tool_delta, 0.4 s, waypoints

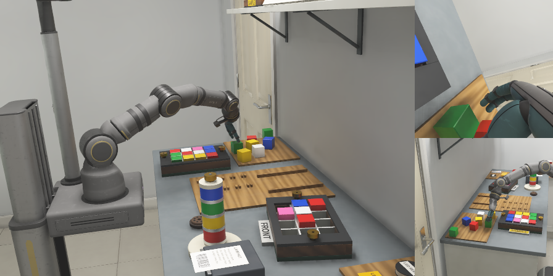R 83 509 1716, 33 94 8, -24 0 97, 57, tips 13 5 104, 18 74 105, 4 74 105. Base. Camera 1493, -2 28 96, 100 7 0

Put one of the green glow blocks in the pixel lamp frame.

R506500521500500499484t499509500i500491500m500492500
